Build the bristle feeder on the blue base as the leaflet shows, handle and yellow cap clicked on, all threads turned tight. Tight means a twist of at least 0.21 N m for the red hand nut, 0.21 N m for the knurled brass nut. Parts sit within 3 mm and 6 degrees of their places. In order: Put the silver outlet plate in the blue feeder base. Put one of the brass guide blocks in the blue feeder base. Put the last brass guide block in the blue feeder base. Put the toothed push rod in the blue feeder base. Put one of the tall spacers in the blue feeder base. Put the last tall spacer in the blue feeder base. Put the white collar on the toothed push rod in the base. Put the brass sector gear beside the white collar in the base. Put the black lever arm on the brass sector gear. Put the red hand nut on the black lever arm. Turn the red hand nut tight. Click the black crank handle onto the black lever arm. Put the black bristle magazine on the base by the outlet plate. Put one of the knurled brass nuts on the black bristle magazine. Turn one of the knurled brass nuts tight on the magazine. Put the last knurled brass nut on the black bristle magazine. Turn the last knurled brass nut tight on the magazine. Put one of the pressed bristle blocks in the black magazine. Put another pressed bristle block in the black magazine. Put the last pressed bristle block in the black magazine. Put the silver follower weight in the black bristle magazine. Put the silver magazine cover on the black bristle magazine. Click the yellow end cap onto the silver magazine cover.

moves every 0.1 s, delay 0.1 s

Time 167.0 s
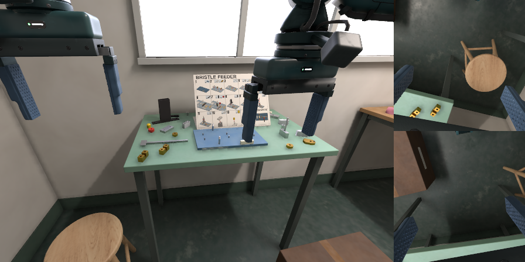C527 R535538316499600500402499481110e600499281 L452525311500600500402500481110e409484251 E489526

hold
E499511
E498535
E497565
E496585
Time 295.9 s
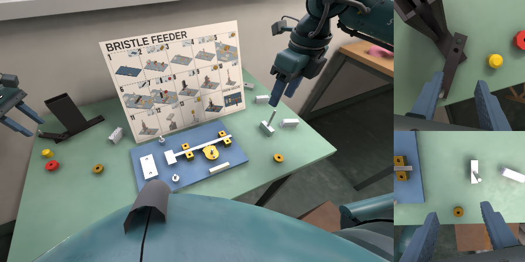C550 R552573334500600499581501558052e615535295 L377601334525597497488500401040e375538261 E488550

L504518506500506500500
hold
hold
hold
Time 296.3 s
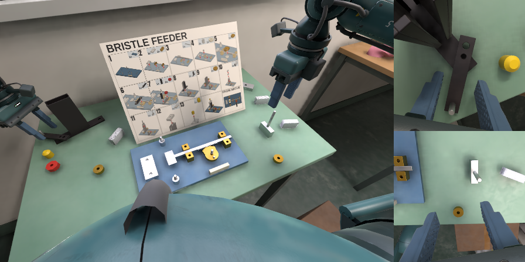C550 R552573334500600499581501558052e615535295 L378608336525597494480500402040e379542267 E488550

hold
L500501500496499496500
L500503500492499493500
L502509500493500494500
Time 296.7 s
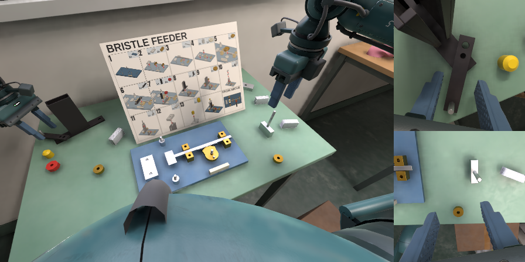C550 R552573335500600499581501558052e615535295 L378608336529595491481497402040e380543268 E488550

L502513500497500497500
L500512500
L500507500
L500503500
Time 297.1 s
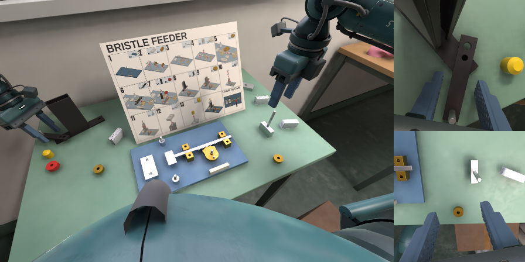C550 R552573334500600499581501558052e615535295 L378613336533594487481493402040e386547274 E488550

hold
hold
L499500500500500500460
hold
hold
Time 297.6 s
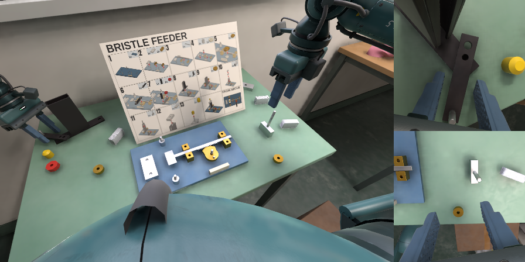C550 R552573334500600499581501558052e615535295 L378613336532594487481493402029e386547274 E488550

hold
hold
hold
L501495500
L501485500
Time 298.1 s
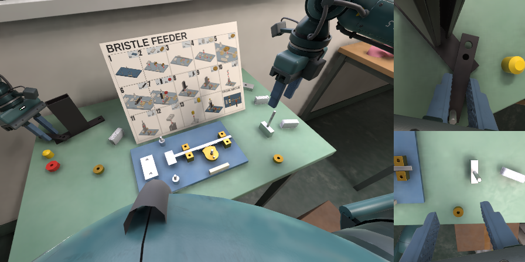C550 R552573334500600499581501558052e615535295 L378613336532594487481493402019e386547274 E488550

L502472499500498500500
L507461497500495500500
L514461493500491500500
L521469488501486500500
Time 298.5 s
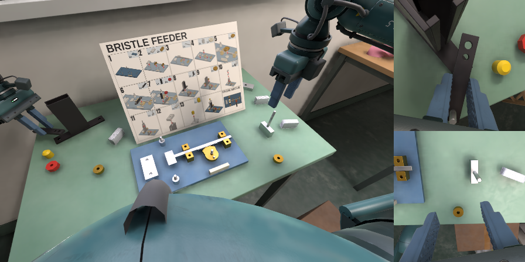C550 R552573334500600499581501558052e615535295 L379603336533594488484493402019e382542271 E488550

L526481485501482500500
L529490485500481500500
L530497485500481500500
L529500485500481500500e489495474
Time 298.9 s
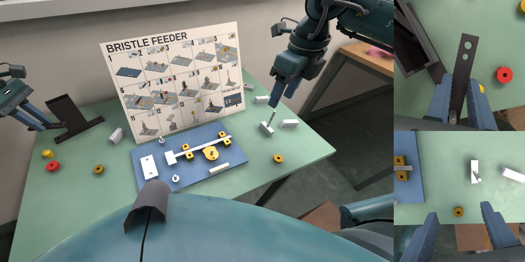C550 R552573334499600499581501558052e615535295 L389594330533594497507494400019e373537257 E488550

L528501484501481500500
L528502484500481500500
L528501485500481500500
L527502485500481500500
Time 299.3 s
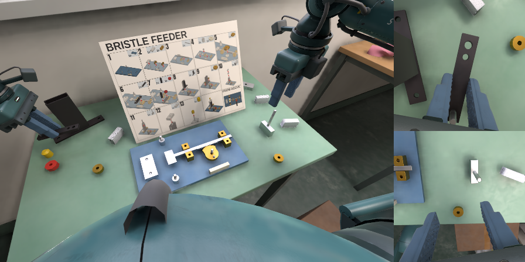C550 R552572334500600499581501558052e614535295 L401594324532595507534496406019e369535247 E488550

L528502484500481500500
L528502484500481500500
L529501485500481501500
L531501486500481501500
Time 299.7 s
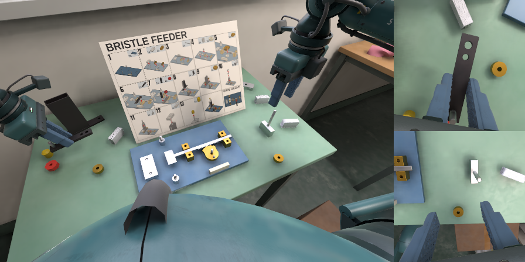C550 R552573334500600499581501558052e614535295 L413595318528595515558496419019e367535241 E488550

L534501487499481500500
L536501489499481500500
L540501490499481501500e506493521
L544501492499480501500e510492531
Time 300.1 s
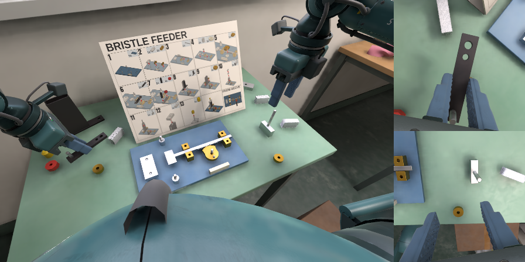C550 R552573334500600499581501558052e614535295 L429596312520595523580497440019e368534245 E488550

L547501494499480500500e517493540
L550501495499481500500
L551502495499481501500
L551500495500481501500
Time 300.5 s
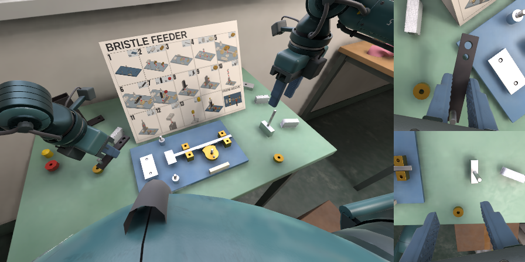C550 R552572334500600499581501558052e614535295 L446596310513596526592498461019e374531259 E488550

L551501495500480500500
L551500495499480500500e549497549
L552501495499480500500e556498546
L552500495499481500500e561501540
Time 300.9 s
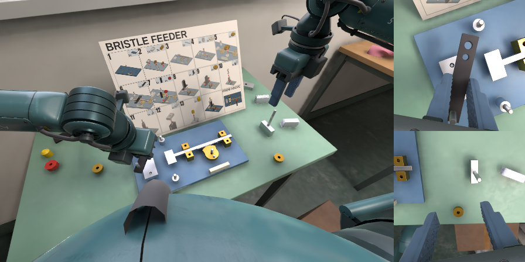C550 R552572334500600499581501558052e614534295 L467597308504596528599499488019e392531280 E488550

L552501495499481500500e560503533
L551501495499481500500
L551500494499481500500
L550500494499481500500
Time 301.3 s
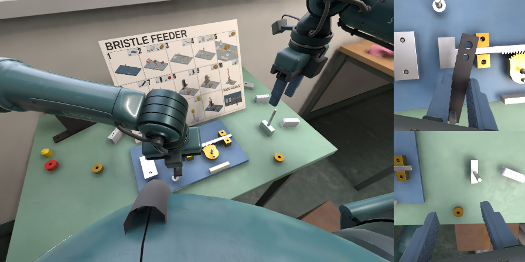C550 R552572334500600499581501558052e614534295 L489596306496596527599500515019e417531295 E488550

L543502495499484500500
L531505497499489500500
L518505499500494500500
L507503499
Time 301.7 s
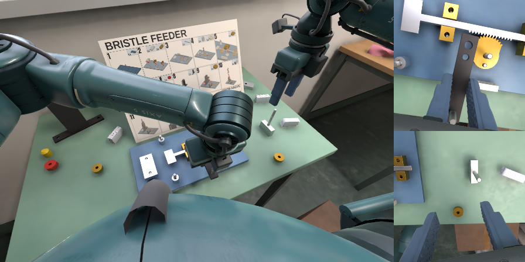C550 R552572334500600499581501558052e614534295 L506597304489596524593501537019e438533299 E488550

hold
L500500500500500500500
hold
hold
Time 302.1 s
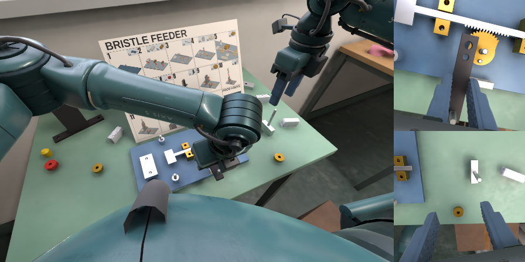C550 R552572334500600499581501558052e614534295 L508598304489596524592501539019e441534299 E488550

L505499502
L510499504499500500500
L512500504
L511500504
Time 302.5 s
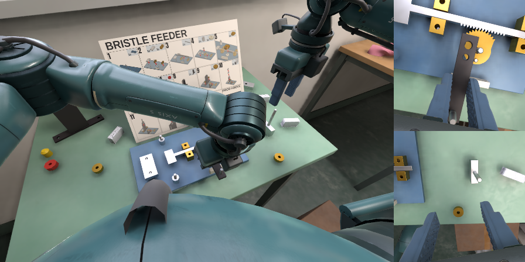C550 R552572334500600499581501558052e614534295 L510598305489596524592501539019e443534299 E488550

L508500503
L505501502
L503502501
L501503500
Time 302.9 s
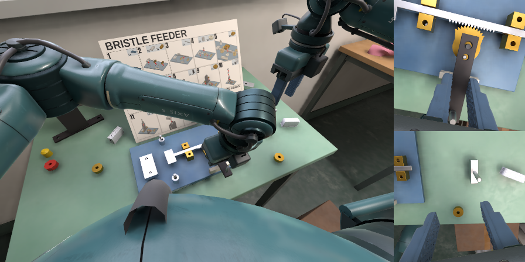C550 R552572334500600499581501558052e614534295 L514599306489597523592501539019e446535299 E488550

L500505500
L500507500
L500510500
L500513500499500500500
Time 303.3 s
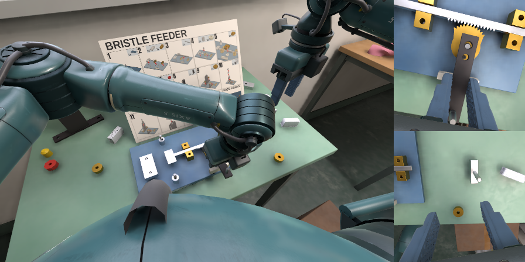C550 R552572334500600499581501558052e614534295 L514601306489597523592501539019e446536299 E488550

L500511500
L500507500
hold
hold
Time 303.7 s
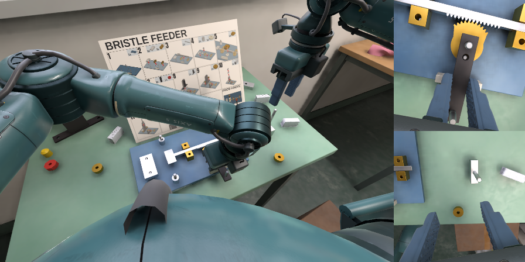C550 R552572334500600499581501558052e614534295 L514605306489597523592502539019e447538299 E488550

hold
L500500500500500500510
L500500500500500500508
hold
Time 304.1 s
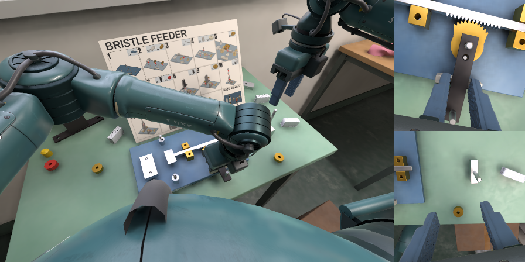C550 R552572334500600499581501558052e614534295 L514605307489597523592502539027e447538299 E488550

hold
L500495500
L499485500
L492479500500502499522
L480481501499504499500
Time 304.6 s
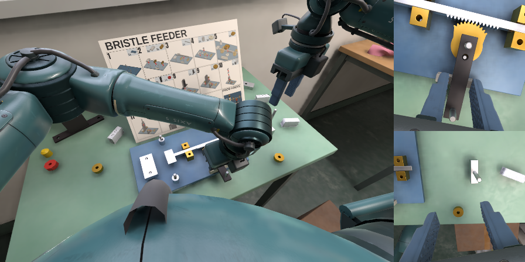C550 R552572334500600499581501558052e614534295 L514603306489597523592501539027e446537299 E488550

L467489501498507499500
L456497501497510499500
L450502501497512499500
L447504502497512500500
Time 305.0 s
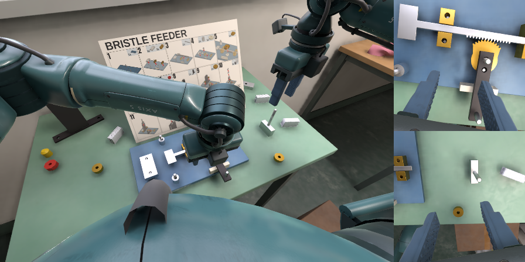C550 R552572334499600499581501558052e614534295 L502597307493597522595501530049e431534299 E488550

L447504501497512500500e444498482
Re500498500 L448504501497512500500e444497477
L447504501497512500500e446498472
L447505501496512500500e449502468
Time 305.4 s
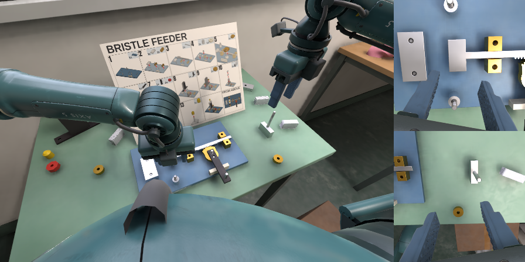C550 R552573335499600500581501558052e615535295 L480601307497598518599501513049e408535291 E488550

L448502502497512500500e453499465
L447504501497512500500
L447504501497512501500
L447503502496512501500
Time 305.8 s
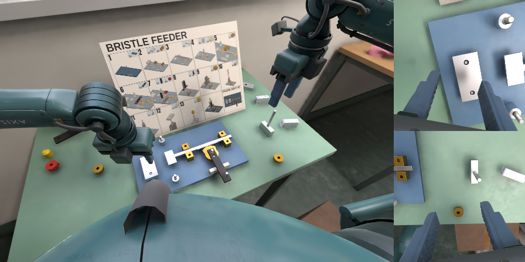C550 R552573334499600499581501558052e614535295 L458602308500599514600500495049e387535277 E488550

L447503502497512501500
L447504501497512501500
L447504501497512501500
L447504501497512501500
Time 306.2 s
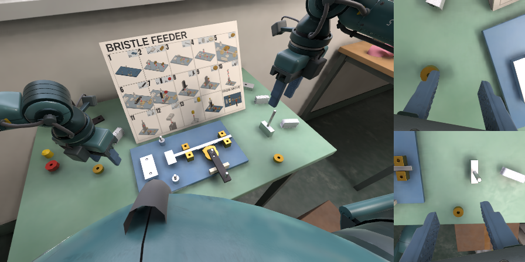C550 R552573334499600499581501558052e614535295 L433603308502600508597500476049e373536256 E488550

L446504502497512502500e487499470
L446504501497512502500e490499473
L447503502497512502500e493499478
L448504501497512502500
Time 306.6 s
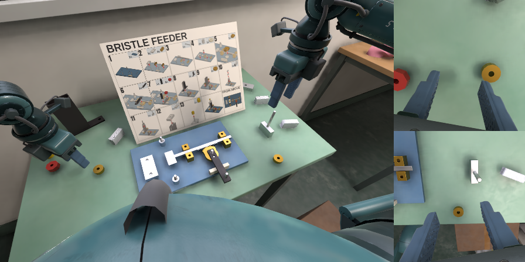C550 R552573334499600499581501558052e615535295 L413605308501600504593500462049e369536247 E488550

L456503502498510502500
L468506501498507501500
L482506501499504501500
L493504500
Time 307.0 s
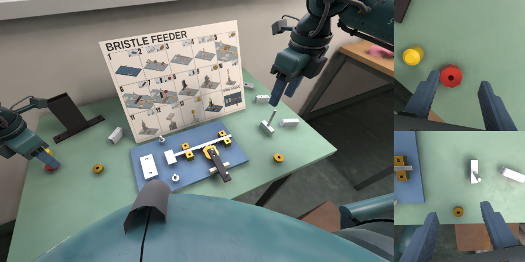C550 R552572334500600499581501558052e614535295 L395606309500600500586500450049e367536241 E488550

hold
L500500500500500500500
hold
hold
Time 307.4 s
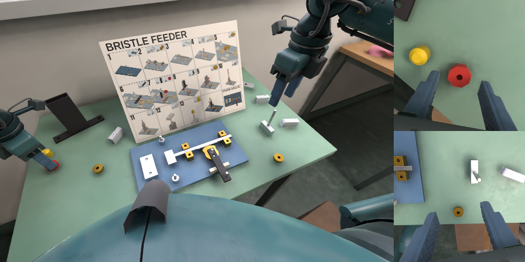C550 R552572334500600499581501558052e614535295 L393607308499600500586500448049e367537240 E488550

L501509500
L500517500500501500500
L500517500
L500510500
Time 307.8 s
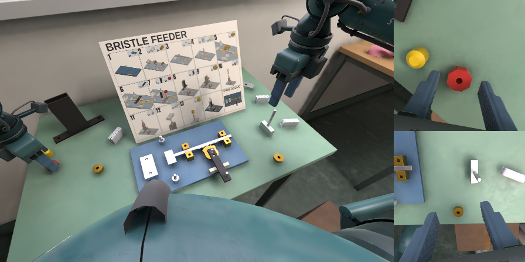C550 R552572334500600499581501558052e614535295 L393610308500600499585500448049e367538241 E488550

L500504500
hold
hold
L500500500500500500460
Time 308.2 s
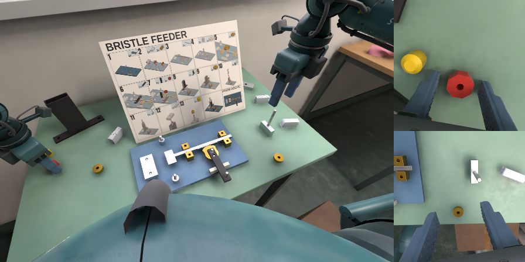C550 R552572334500600499581501558052e614535295 L393613309499600500585500447049e367538241 E488550

L500500500500500500460
L500500500500500500460
L500500500500500500466
hold
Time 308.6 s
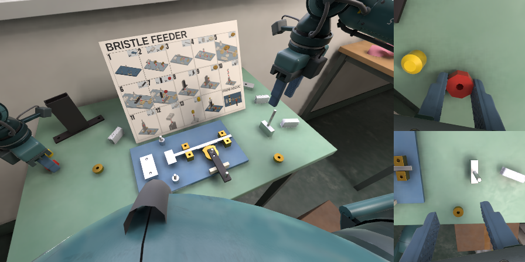C550 R552572334500600499581501558052e614535295 L393613309499600500585500447029e367538241 E488550

hold
L501499500
L501491500
L504484500500499500500
L516485500500494500500
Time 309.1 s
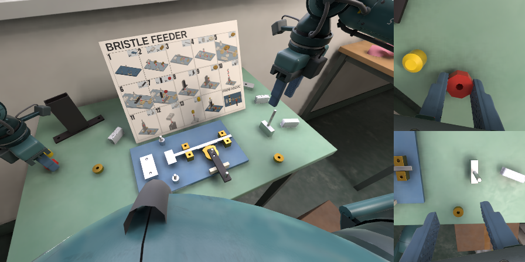C550 R552572334500600499581501558052e614535295 L394611309499600500585500448029e367538241 E488550

L530491501500490500500
L543493502500486500500e506496520
L551494502500483499500e510494528
L556495501500481499500
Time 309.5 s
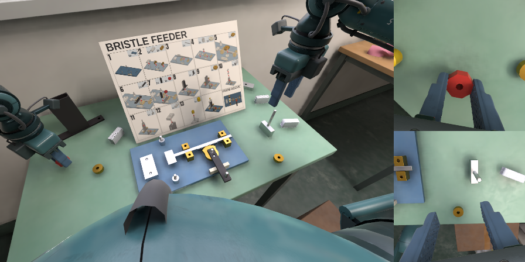C550 R552573334500600499581501558052e614535295 L407607309499600500592501462029e368537245 E488550

L557495501500481499500
L556495501500481500500
L556494501500481500500
L556495501500481500500e526496539
